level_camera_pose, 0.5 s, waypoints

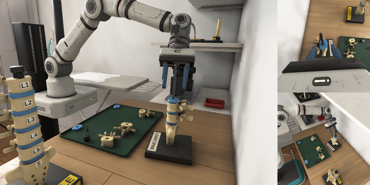R 112 129 541, -15 81 -57, -97 0 25, 50. Camera 1163, 0 28 96, 100 -1 0
R528532385485581443403500525050

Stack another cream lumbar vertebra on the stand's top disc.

R495558406485576437403499523056
